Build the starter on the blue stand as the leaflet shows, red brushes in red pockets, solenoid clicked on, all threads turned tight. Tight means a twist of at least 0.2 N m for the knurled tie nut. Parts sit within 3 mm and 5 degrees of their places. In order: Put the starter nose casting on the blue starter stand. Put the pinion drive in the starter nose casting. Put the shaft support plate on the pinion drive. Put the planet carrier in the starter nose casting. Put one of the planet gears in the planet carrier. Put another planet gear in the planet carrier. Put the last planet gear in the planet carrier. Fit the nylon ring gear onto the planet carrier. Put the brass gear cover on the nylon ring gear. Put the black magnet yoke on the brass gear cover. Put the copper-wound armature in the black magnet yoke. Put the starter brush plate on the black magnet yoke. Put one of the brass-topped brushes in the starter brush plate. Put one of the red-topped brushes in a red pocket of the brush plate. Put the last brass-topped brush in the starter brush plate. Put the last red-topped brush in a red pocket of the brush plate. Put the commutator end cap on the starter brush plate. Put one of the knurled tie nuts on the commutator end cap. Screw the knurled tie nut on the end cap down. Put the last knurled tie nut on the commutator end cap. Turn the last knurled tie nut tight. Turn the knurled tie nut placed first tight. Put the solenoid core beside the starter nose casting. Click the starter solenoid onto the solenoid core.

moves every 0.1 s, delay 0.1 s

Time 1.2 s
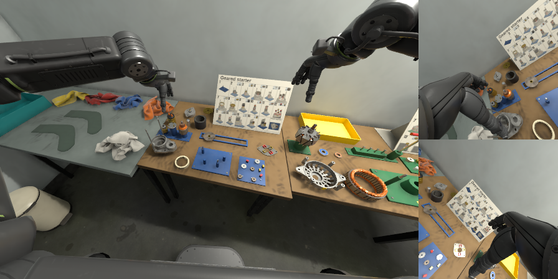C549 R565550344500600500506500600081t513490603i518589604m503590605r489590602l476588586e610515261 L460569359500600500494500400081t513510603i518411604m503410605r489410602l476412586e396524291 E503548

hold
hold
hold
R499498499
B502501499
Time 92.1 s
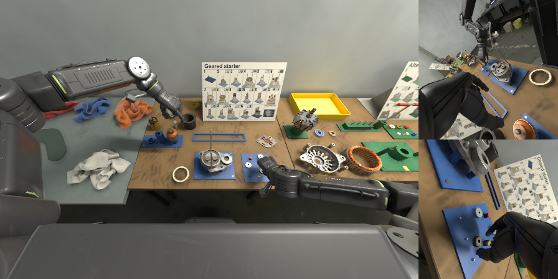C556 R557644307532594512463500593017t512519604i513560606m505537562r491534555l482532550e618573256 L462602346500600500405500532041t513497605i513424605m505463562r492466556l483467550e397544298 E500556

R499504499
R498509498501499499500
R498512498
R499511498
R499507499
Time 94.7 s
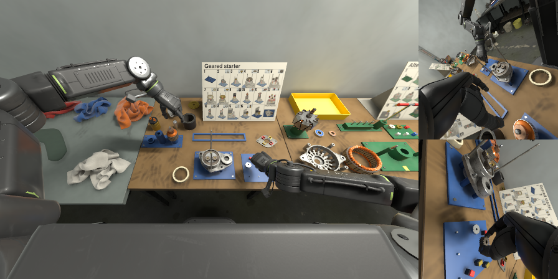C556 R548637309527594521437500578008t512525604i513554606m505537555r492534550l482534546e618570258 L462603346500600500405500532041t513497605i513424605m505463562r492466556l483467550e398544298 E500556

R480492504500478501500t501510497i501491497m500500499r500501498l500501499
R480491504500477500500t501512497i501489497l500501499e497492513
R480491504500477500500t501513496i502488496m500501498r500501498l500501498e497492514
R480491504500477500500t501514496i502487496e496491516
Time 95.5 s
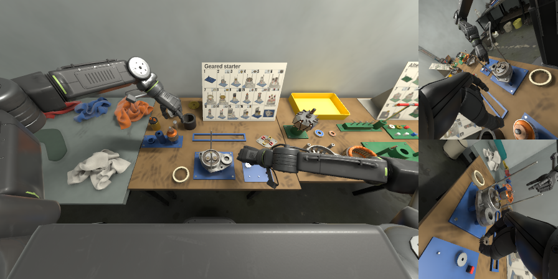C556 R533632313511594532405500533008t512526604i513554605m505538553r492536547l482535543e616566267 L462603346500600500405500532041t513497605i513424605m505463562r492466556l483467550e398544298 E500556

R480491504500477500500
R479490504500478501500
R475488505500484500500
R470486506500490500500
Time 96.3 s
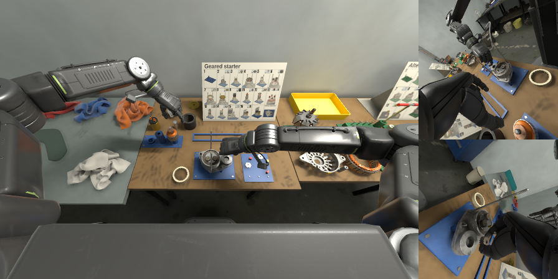C556 R513623318499594533400500496008t513526604i513554605m505538553r492536547l482535543e605561286 L462603346500600500405500532041t513497605i513424605m505463562r492466556l483467550e397544298 E500556

R465500504t501508498i501492498
R483510502t501509497i501490497m500500501
R496512500t501510497i502489497m500501499r500500499
R501509499t501506498i501493498
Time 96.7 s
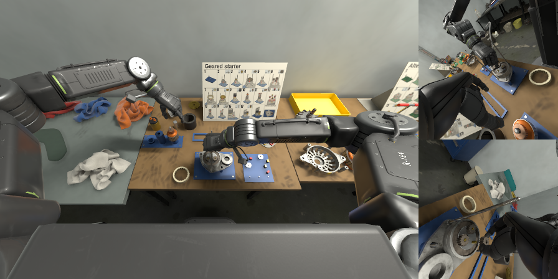C556 R499622320499594533400501496008t513526605i513555606m505537555r492536548l482534544e594564295 L462603345500600500405500532041t513497605i513424605m505463562r492466556l483467550e398544297 E500556

Ri501494498r499500500
Rm500499501r500500501l500500501
R500500499
R500500499
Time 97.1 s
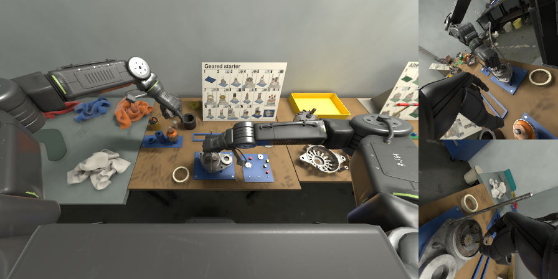C556 R499624320499594534400500496008t513525604i513555605m506537554r492536548l482534544e594565295 L462603345500600500405500532041t513497605i513424605m505463562r492466556l483467550e398544298 E500556

hold
hold
hold
hold
R501499499
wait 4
R501500498501500500500
R501499497502500500500
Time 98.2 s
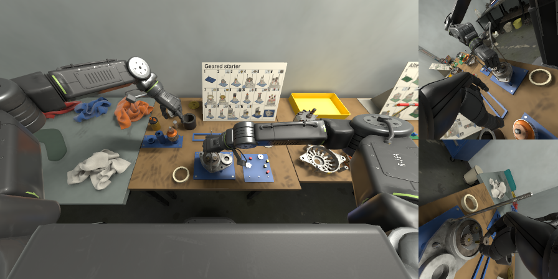C556 R499624320499594534400500496008t513525604i513555605m506537555r492536549l482534544e594565295 L462603345500600500405500532041t513497605i513424605m505463562r492466556l483467550e398544298 E500556

R501499497
hold
R501502499501500500500
R500504499
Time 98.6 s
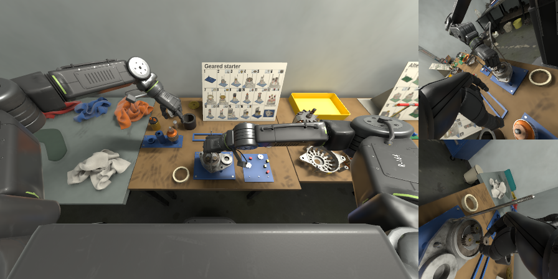C556 R500624320499594535400500496008t513525604i513555605m506537555r492536549l482534544e594566294 L462603345500600500405500532041t513497605i513424605m505463562r492466556l483467550e398544298 E500556

R500506499
R500506498
R500507498
R500507499t500506499m500500501
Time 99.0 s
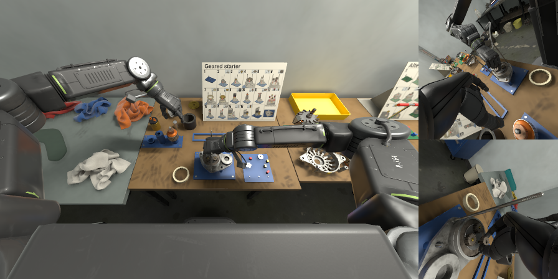C556 R500626320499593536400500496008t513525604i513555605m506537555r492536549l482534544e594567294 L462603345500600500405500532041t513497605i513424605m505463562r492466556l483467550e398544298 E500556

R500507499
R501506499
hold
Rt500508498
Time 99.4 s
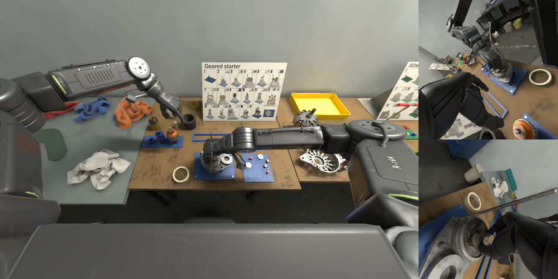C556 R500628320499593536400500496008t512525605i513555605m506537556r492536549l482534544e594569294 L462603345500600500405500532041t513497605i513424605m505463562r492466556l483467550e398544298 E500556

Ri501492498m500501499
R500500499t501510497i502490498m500501498r500500499l500500499
Rt501511497
Rl500501499
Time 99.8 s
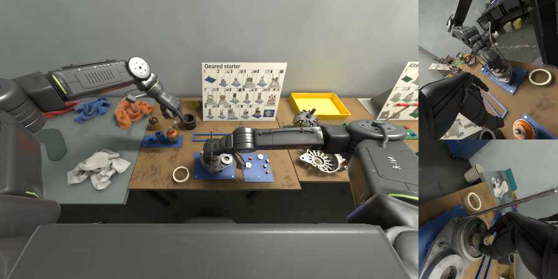C556 R500628320499593536400500496008t512526604i513555605m506538554r492536548l482534544e594569293 L462603346500600500405500532041t513497605i513424605m505463562r492466556l483467550e398544298 E500556

Ri501490497m500500499r499501499
R501500499
hold
Rt501507498i501493498 L500500497t500504500i500496500
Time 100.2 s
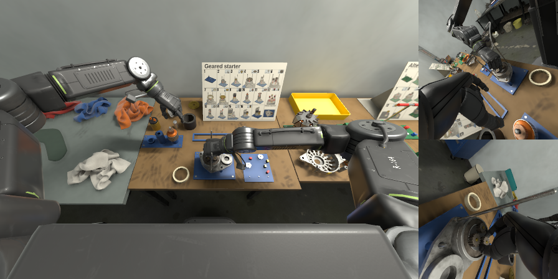C556 R500628320499593536400500496008t512526604i513554605m506538553r491536547l482535543e594569293 L462603345500600500405500532041t513497605i513424605m505463562r492466556l483467550e398544298 E500556

Rt500502500i500498500 L501505491501498500500t500510500i500490500
R500499500t500499500i500501500 L502513483502497500500t500512499i500488499
Rt500499500i500501500 L502522473503494500500
Rt500498500i500502500 L502530464504493499500
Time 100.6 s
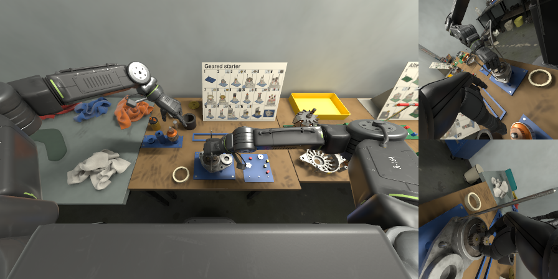C556 R500628320499593536400500496010t512525605i512556606m506538553r491537547l482535543e594569293 L462606342500600502405500530057t513508604i513413605m505463562r492466556l483467550e396544296 E500556

R500499499t500497500i500502500 L503535458505491499500e477507479
Rt500496500i500504500 L504537455505491499500e480506480
R500498499m500500502r500499501l500499501 L504538453505490499500
R501496499i500501500m500499505r501498503 L504538453505490499500
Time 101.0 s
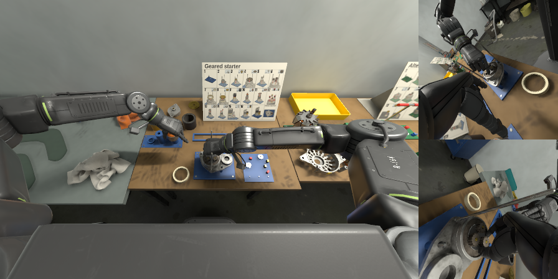C556 R500628320499593536400500496015t512521605i512559606m506538553r491536547l482535543e594568294 L463618328500600508402498519059t513510603i513413605m505463562r492466556l483467550e388547289 E500556

R500487499m500498506r501498505l501498503 L504538453505490498500
R503478498500501500500m500499506r500500504l501498503 L504538453505491498500e489517485
R515469495498504500500m500500502r500500502l501499505 L505537456505492498500e492525486
R529466492495508501500m500500502r500500502 L504534462504493499500
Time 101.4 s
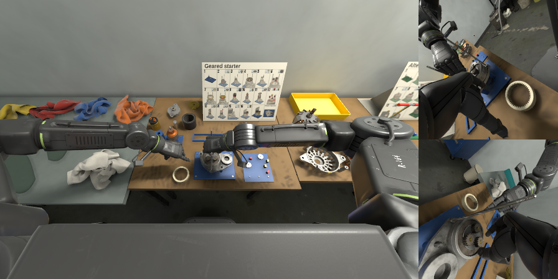C556 R500623320499593536400500497015t512520605i512559606m506536560r492535552l482533546e595566294 L464632312500599514400499507059t513510603i513413605m505463562r492466556l483467550e383550284 E500556

R544468489492513502500m500500502 L504528474503495499500
R553472487491517503500r500500502 L502521486
R558476485489519503500l500500501 L502513494
R559478485489519503500 L501507498
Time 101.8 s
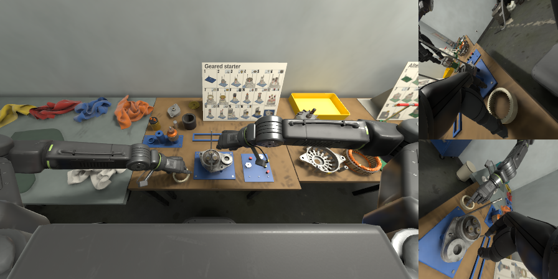C556 R515612316501596527401498513015t512520605i512559606m506536561r492535554l482533550e607559285 L465642304501599517400500502059t513510603i513413605m505463562r492466556l483467550e382560280 E500556

R559478485489519503500r500499501
R558478485489519503500
R558477485489519502500
R559477486489519502500
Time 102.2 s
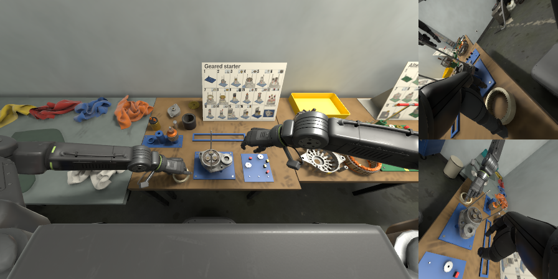C556 R536604310502599514407497536015t512520605i512559606m506536562r492534555l482533550e620552264 L465643304501599517400500502059t513510603i513413605m505463562r492466556l483467550e382561280 E500556

R558476488489519503500
R548476494490517503500
R515482510493511502500
R482490525
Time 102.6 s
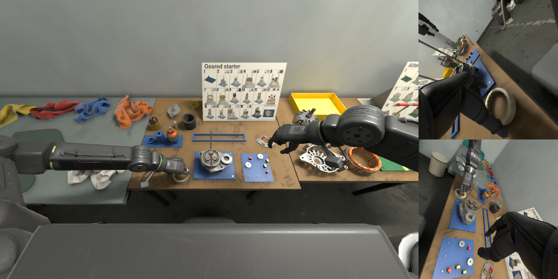C556 R554596307500600502417499556015t512520605i512559606m506536562r492534555l482533550e625548242 L465643304500598517400500502059t513510603i513413605m505463562r492466556l483467550e381561280 E500556

R459497534e487502566
R455502533500501499500
R466507522
R481511511
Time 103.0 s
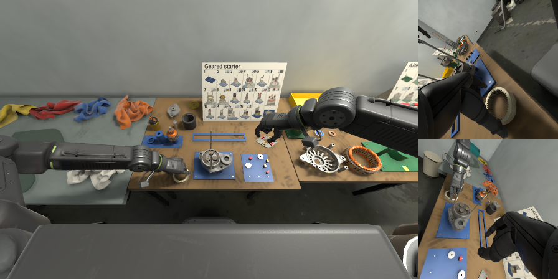C556 R542596317500600499418501558015t512520605i512559606m506536562r492534555l482533550e622548258 L465644304500599517400500502059t513510603i513413605m505463562r492466556l483467550e382561280 E500556

R492510503
R498507500
hold
hold
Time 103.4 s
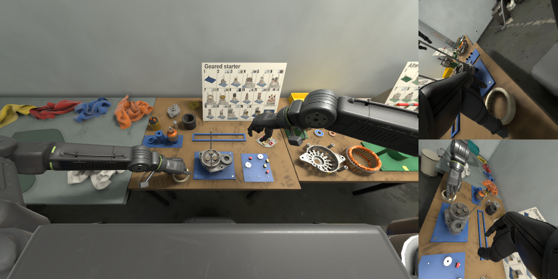C556 R539599320500600500419500558015t512520605i512559606m506536562r492534555l482533550e620549265 L465643304500598517400500502059t513510603i513413605m505463562r492466556l483467550e382561280 E500556

hold
R500500499 L500500499
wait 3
L500500499
L501505500
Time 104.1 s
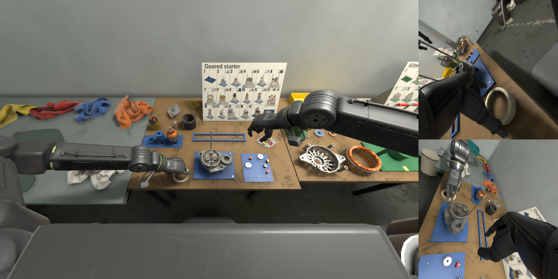C556 R539599320500600500419500558015t512520605i512559606m506536562r492534555l482533550e620549265 L465644304500599517400500502059t513510603i513413605m505463562r492466556l483467550e382561280 E500556

L503510500
L502513500
L501512500501499501500
hold
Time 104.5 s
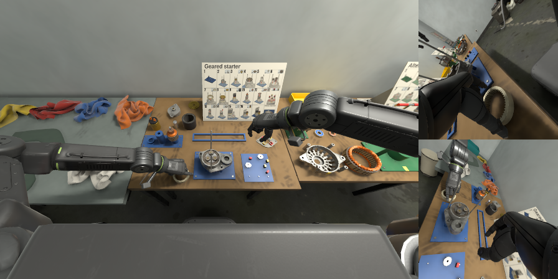C556 R539599320500600500419500558015t512520605i512559606m506536562r492534555l482533550e620549265 L466647304500599517400500502059t513510603i513413605m505463562r492466556l483467550e383563281 E500556

L500503500
L500501499500500500500
L500500499
hold
